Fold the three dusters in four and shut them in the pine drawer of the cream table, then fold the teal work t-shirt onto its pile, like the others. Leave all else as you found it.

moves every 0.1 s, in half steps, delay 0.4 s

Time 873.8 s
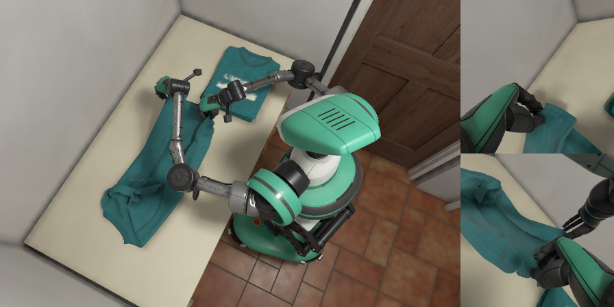C569 R482809406500600500401500512003t516539624i521558625m504556625r488552622l472554609e576790445 L441809431499600500567500426000t517462626i522446626m507448627r487453621l473451609e464775329

R549484511 L551484518e506484519
R550486513 L551486518e508490523
R551488515 L551488518
R551488518e547492517 L553488519500502500500
R550490520 L553490519
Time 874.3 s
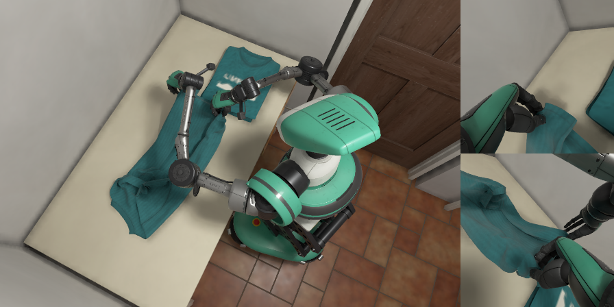C569 R496803407500600500401500514003t516539624i521558625m504556625r488552622l472554609e584790449 L455803435499600500566501425000t517462626i522446626m507448627r487453621l473451609e465773333

R542494517 L542494517
R530498510 L532498511
R514498505 L515500506
R503498502
hold
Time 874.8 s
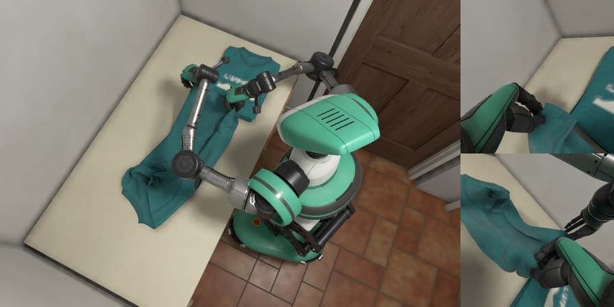C569 R509800411500600500401500515003t516539624i521558625m504556625r488552622l472554609e596789453 L468800441499600500566501425000t517462626i522446626m507448627r487453621l473451609e468771340

hold
L501498498
R501500498500502500500
hold
hold
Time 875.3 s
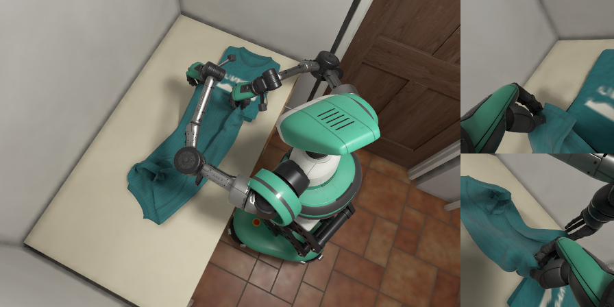C569 R513800413500600500401500515003t516539624i521558625m504556625r488552622l472554609e600789454 L472800442499600500566500425000t517462626i522446626m507448627r487453621l473451609e469771343

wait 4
L498500499
R498498499500498500500 L498500496 B500500498
R495498496 L495500494500498500500 B500500496
R493498492500498500500 L493498490 B500499494
R493500490500498500500 L488498486500498500500 B500499493
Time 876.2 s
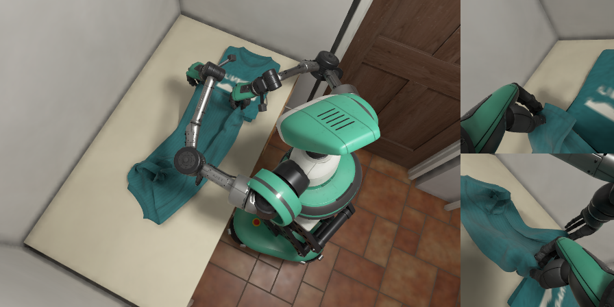C569 R513800413500600500401500516003t516539624i521558625m504556625r488552622l472554609e600789454 L473800442499600500566500425000t517462626i522446626m507448627r487453621l473451609e469771342

R492500491500496500500 L486498485500496500500 B501499491
R488500489500496500500 L484500481500496500500 B501500489
R486498485500496500500 L481500478500494500500 B501499488
R486498482500494500500 L479500474500494500500 B500499487
R484498481500494500500 L478498473500494500500 B500499485
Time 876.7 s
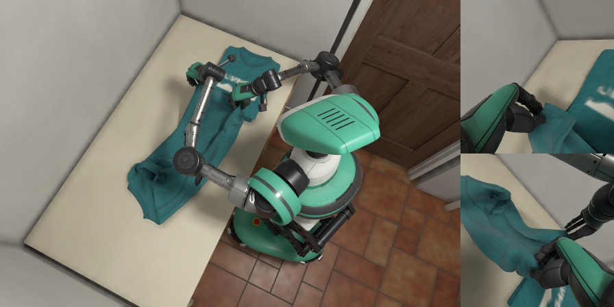C569 R513800413500600500401500515003t516539624i521558625m504556625r488552622l472554609e600789454 L472800442499600500566500424000t517462626i522446626m507448627r487453621l473451609e468772342

R483500480500494500500 L476498472500494500500 B500499483
R480500477500492500500 L474498468500492500500e487494470 B501498482
R478500479499492502500 L471500466498492499500 B501498480
R478498476499492502500 L469500464500492500500 B501498479
R479500474500492500500 L468500463499492502500 B501498479
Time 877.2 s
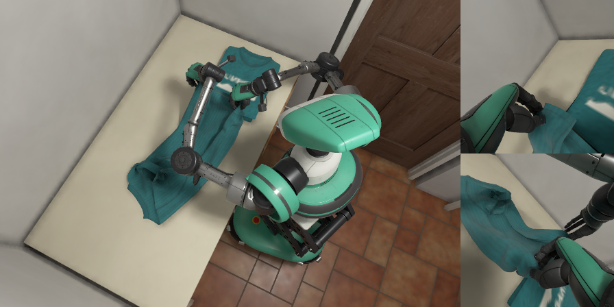C569 R513800413501600500401501515003t516539624i521558625m504556625r488552622l472554609e600789452 L472800442499600500566501425000t517462626i522446626m507448627r487453621l473451609e466773343

R476498472500490500500 L467498460499492502500 B501498478
R475498474500490500500 L466498459498490499500 B501499477
R476500472500490500500 L464500458498490499500 B501499476
R474500471500492500500 L464500458500490500500 B501498476
R473498470499490502500 L464500458500490500500 B501498475
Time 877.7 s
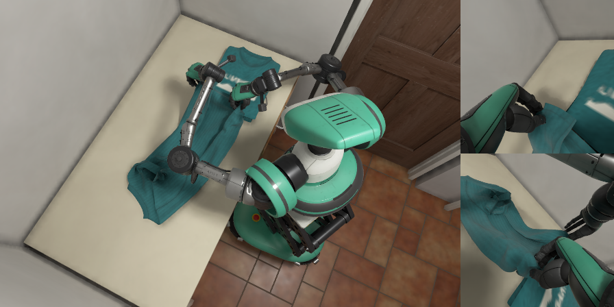C569 R513800413500600500401500515003t516539624i521558625m504556625r488552622l472554609e602789450 L472800442499600500566501425000t517462626i522446626m507448627r487453621l473451609e463772344

R474498471499490502500 L464498458500490500500 B501498475
R474498471500490500500 L464498455500490500500e486492455 B501498475
R473498472500490500500 L462498454500490500500 B501498475
R474498471500490500500 L462498457500490500500 B501498475
R474500471500492500500 L464500458497490500500 B501498476
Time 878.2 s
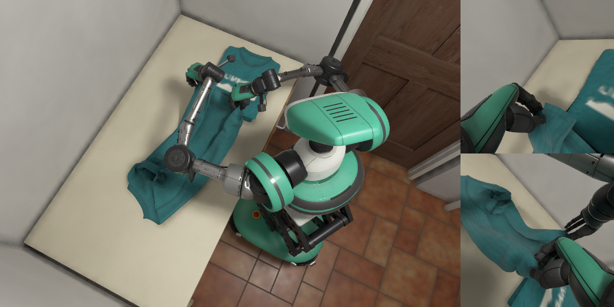C569 R513800412501600500401501515003t516539624i521558625m504556625r488552622l472554609e603789447 L472800442500600500566500425000t517462626i522446626m507448627r487453621l473451609e460773345

R474500471499492502500 L466500459497492500500 B501498476
R475500474499490502500 L467500460500492500500 B501498477
R476498472502490501500 L467498460500492500500 B501498477
R478498473502492501500 L466498462500490500500 B501498478
R478498476500492500500 L469500464500490500500 B501498479
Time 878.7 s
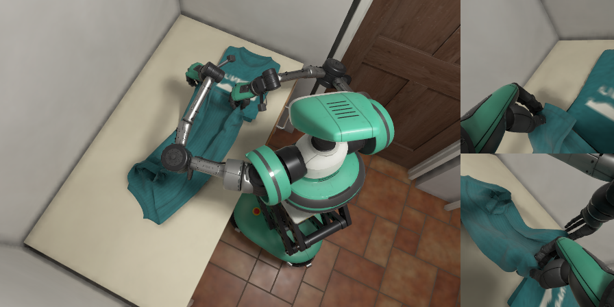C569 R513800413501600500401501515003t516539624i521558625m504556625r488552622l472554609e605788444 L472800442500600501566501425000t517462626i522446626m507448627r487453621l473451609e458772346

R480500477500492500500 L472500467500492500500 B500498481
R481500478500492500500 L474498468500494500500 B500499481
R483498480500494500500 L474498468497494500500 B501499483
R482498481499494502500 L476498472497494500500 B501499484
R484500485499494502500e487492498 L477500478500494500500 B501499486
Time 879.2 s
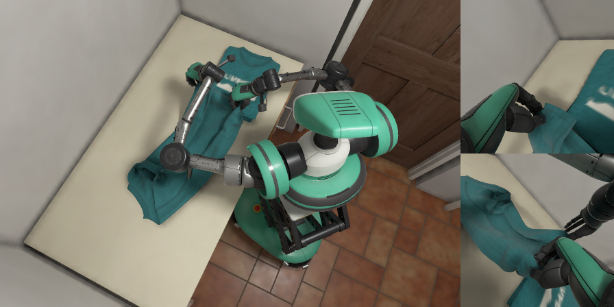C569 R513800413500600500401500515003t516539624i521558625m504556625r488552622l472554609e608787441 L472800442500600500566501425000t517462626i522446626m507448627r487453621l473451609e456772346

R488500486500496500500 L481500478500494500500 B500499487
R489498484500496500500 L483498480 B500499489
R491498486500496500500 L488498483500496500500 B500499490
R493498490 L489498484 B501499492
R494500495500498500500 L492500491500498500500 B501499494
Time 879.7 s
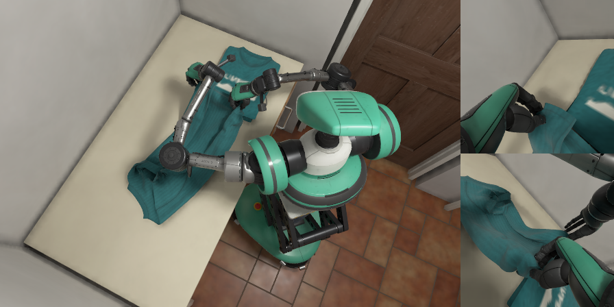C569 R513800413500600500401500515003t516539624i521558625m504556625r488552622l472554609e609786438 L472800442499600500566500425000t517462626i522446626m507448627r487453621l473451609e456771346

R495500496 L494500495 B500500496
L498500496 B500500497
hold
hold
hold
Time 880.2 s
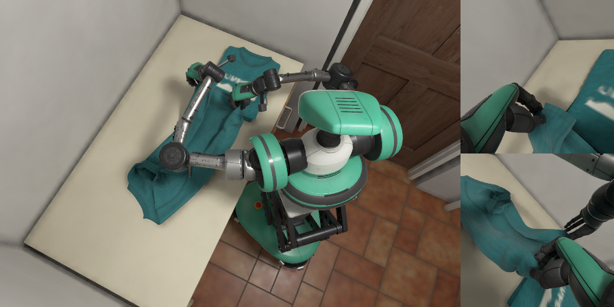C569 R513800413500600500401500515003t516539624i521558625m504556625r488552622l472554609e610785437 L472800442499600500566500425000t517462626i522446626m507448627r487453621l473451609e456770346

hold
hold
hold
hold
R508500509 L506500505
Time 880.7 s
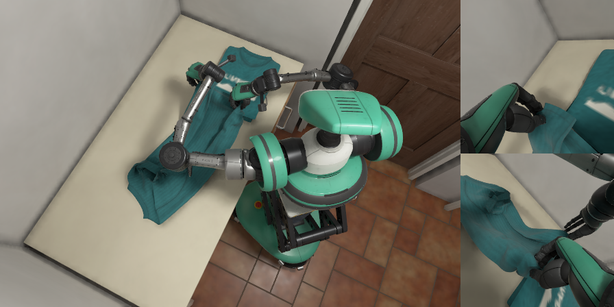C569 R513800413500600500401500516003t516539624i521558625m504556625r488552622l472554609e610785437 L473800442499600500565500424000t517462626i522446626m507448627r487453621l473451609e456770346

R516500519500498500500 L512498511500498500500
R524498531 L517498518
R530498537500498500500 L519498524500498500500
R532498541500498500500 L521500528500498500500
R530498543500496500500 L523500530500496500500
R529500544 L523498530500496500500
R528500546500498500500 L520498530
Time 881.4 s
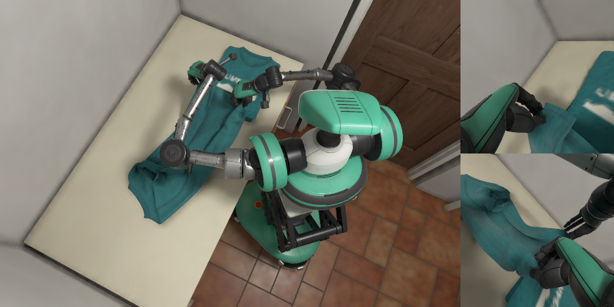C569 R515800415500600500401500515003t516539624i521558625m504556625r488552622l472554609e614786438 L474800444500600500566500425000t517462626i522446626m507448627r487453621l473451609e456771350

R527500548500498500500 L519500532500498500500
R525500546500496500500 L518500533500496500500
R524498545500498500500 L516498535
R524498545 L516498535502498501500
R521500548500502500500 L516500535
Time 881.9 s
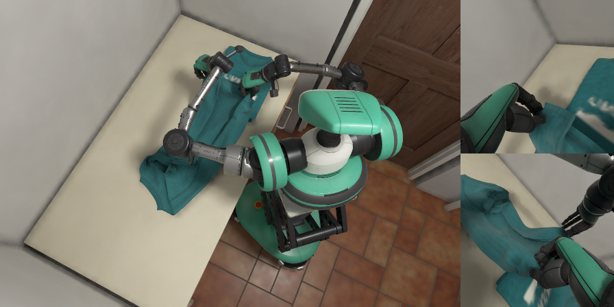C569 R524800428500600500401500512003t516539624i521558625m504556625r488552622l472554609e623788440 L480800452500600500568500427000t517462626i522446626m507448627r487453621l473451609e459773360

R520500550500504500500 L515500536
R519500549 L514500538
R517500550500504500500 L513500540
R516500549500504500500 L512500541
R514502548500504500500 L510500540e519494532
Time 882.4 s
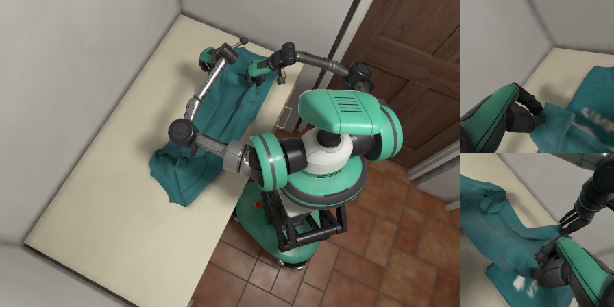C569 R530800441500600500401500511003t516539624i521558625m504556625r488552622l472554609e630788440 L485800462500600500569500428000t517462626i522446626m507448627r487453621l473451609e463774371

R510500540 L508500533e515492524
R507500530 L506500525
R504498515503502500500 L503500512
hold
R500498497500500500500
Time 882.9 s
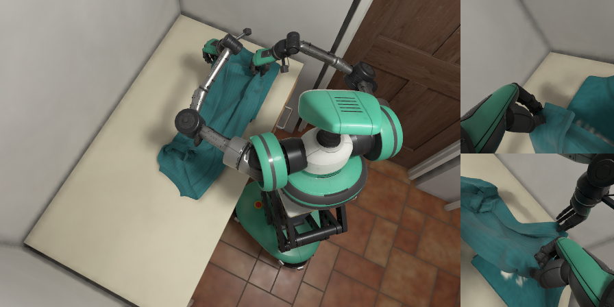C569 R534801454500600500401500515003t516539624i521558625m504556625r488552622l472554609e634788441 L488801472500600500569500428000t517462626i522446626m507448627r487453621l473451609e468773380

hold
hold
hold
hold
hold
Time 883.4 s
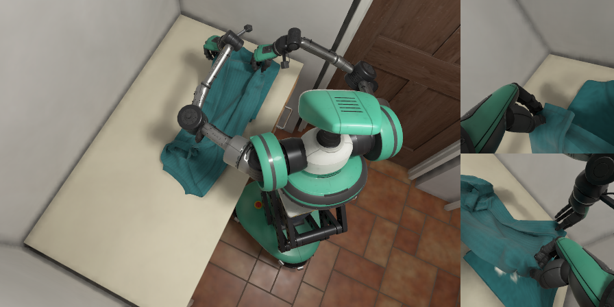C569 R535801458500600501401500516003t516539624i521558625m504556625r488552622l472554609e634787441 L488801476500600500569500428000t517462626i522446626m507448627r487453621l473451609e470773383

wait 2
R503502510 L506502509
R507506520 L508506519
R513510532 L513510530
R516514539 L515514536
R516518539500502500500 L517518540501500498500
R516520539 L516520539
R515520536 L515520536
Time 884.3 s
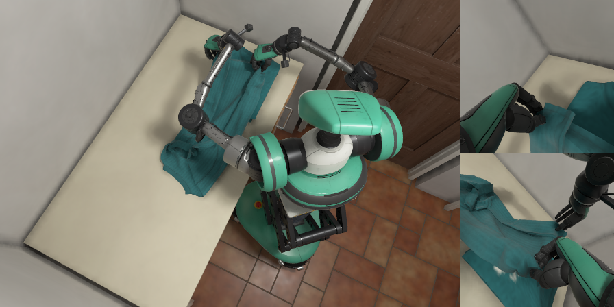C569 R536801460500600500401500515003t516539624i521558625m504556625r488552622l472554609e635788441 L489802477500600500569500428000t517462626i522446626m507448627r487453621l473451609e471773384

R515522536 L516520535
R515524534 L516524535
R513524532 L514526535500500500500
R512526534 L512528537
R514530535 L514528535
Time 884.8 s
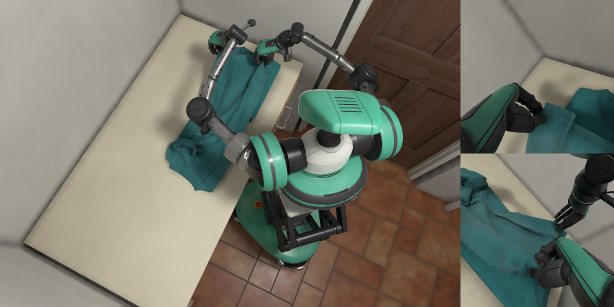C569 R539806469500600500401500516003t516539624i521558625m504556625r488552622l472554609e637789440 L493806487501600500569500428000t517462626i522446626m507448627r487453621l473451609e478775392

R514532531e506504499 L515532534
R511534526e506504499 L511534528
R507536518 L506536519
R504538508 L502536511
R500540500501500498500 L500540503498500499500
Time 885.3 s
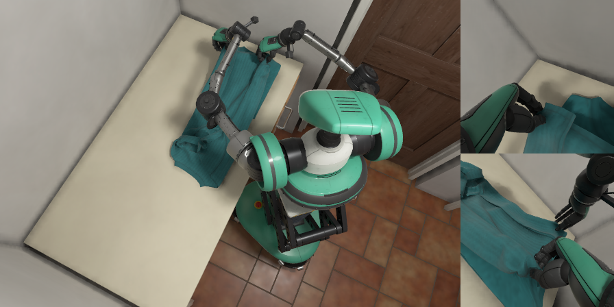C569 R543813478500600500401500516003t516539624i521558625m504556625r488552622l472554609e638791440 L496813496501600500570499428000t517462626i522446626m507448627r487453621l473451609e486776399

R498542499 L498542499e502512497
R498536499500500497500 L497536498e498508496
R500528497 L497526498501500498500
L498514499
R500504497
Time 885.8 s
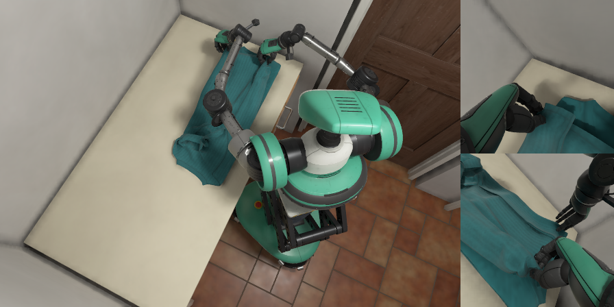C569 R545824483501600500401501516003t516539624i521558625m504556625r488552622l472554609e638794439 L498824502501600499570499428000t517462626i522446626m507448627r487453621l473451609e492780402

L501500498
hold
hold
hold
Rt503530485i499485494m500493497r499502500l500502500 Lt503464482i497516492m498511494r500497501l499497501
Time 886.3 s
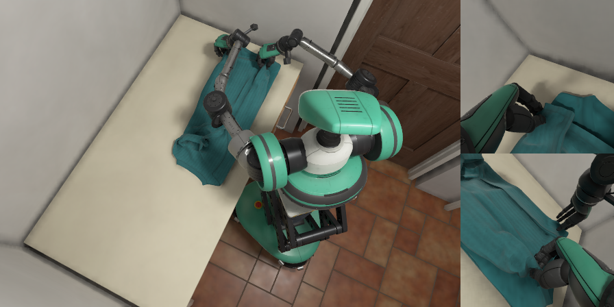C569 R545830483502600500401502516003t516539624i521558625m504556625r488552622l472554609e638796438 L498830502502600499570498428000t517462626i522446626m507448627r487453621l473451609e491781401

R501502498t501508495i499500498m500505499r500508500l499510501 L500500500t500487494i498499498m498497498r500488501l497488502
R501504498t500485500i499515500m500513500r500519500l499520501 L500504500t499513499i501483500m498484500r500479501l499477501
R501506498t499477500i500518500m500518500r500523500l500518500 L500506500499500502500t499522499i501480500m499480500r500479500l501477499
R503506500t499474501i500517501m500516500r500516499l501510500 L498506499t499526500i501481500m498485499r501488499
R504508498t499487500i500507500m500508500l501508499 L498506499t500513500i501492500m499490499r500490499l502492499
Rt500497500 L501506498t500504500i501498500m499495499
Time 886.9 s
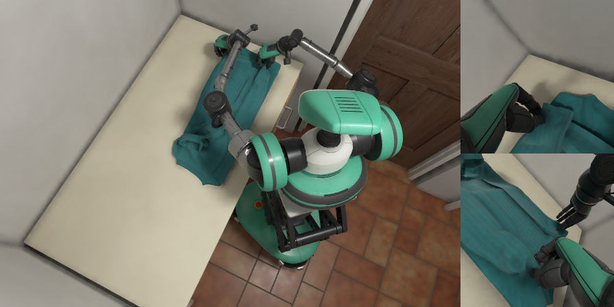C569 R545830483502600500401502516004t516540624i521559625m504559625r487556622l472558610e638796438 L498830502502600499570498428000t516461625i519444625m506446627r487448622l471446610e491782401

R501504498i500499500 Lt500499500r500496500
L500500500t500499500
hold
hold
hold
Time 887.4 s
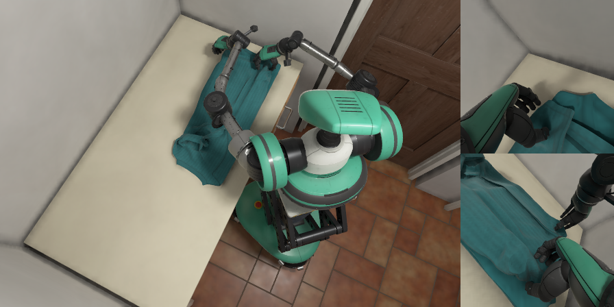C569 R545832482502600500401502516048t515515624i521578625m504578625r487578621l472578610e639797437 L498832502501600499570498428045t515484624i521423626m504425625r487425622l473422610e492782401

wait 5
R501486498 L500488500
R501472498 L500474500
R503456500500500503500 L497458500502500501500
R502450497500502503500 L498450499502502501500
R500450493500510503500 L496450495502510501500
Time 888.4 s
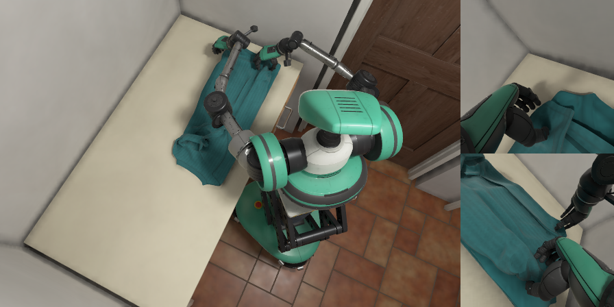C569 R545832482502600500401502516046t515516624i521577625m504577625r487578621l472580609e639797437 L498832502501600499570498428044t515483624i521423626m504424625r488423622l473422610e492782401

R497454488499518502500 L494454491502518501500
R494458478500522500500 L492458484500520500500
R490460467500522500500 L489460474498520499500
R486462459500522500500 L485462466498520499500
R483464452498522499500 L483466460500522500500e451488459
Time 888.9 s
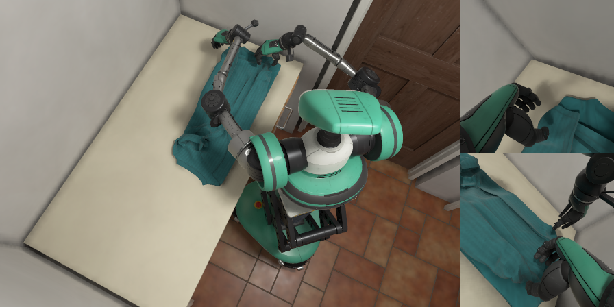C569 R546821481500600500402500521046t515516624i521577625m504577625r487578621l472580609e640794439 L497821501500600500566500425044t515483624i521423626m504424625r488423622l473422610e490779401

R480468443498522499500 L480470453500522500500
R477474438500522500500 L478472449500520500500
R479482444500518500500e486490505 L482480454498516499500
R486488459498514499500 L486488465498512499500
R494494478 L493496482
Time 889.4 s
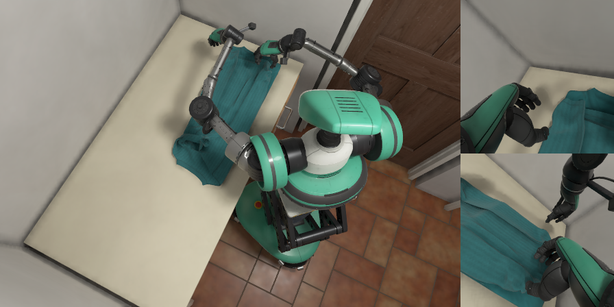C569 R543811473500600500408500539046t515516624i521577625m504577625r487578621l472580609e641792439 L494812494500600500552500415044t515483624i521423626m504424625r488423622l473422610e479776393

R498498493
L500498500
hold
hold
hold
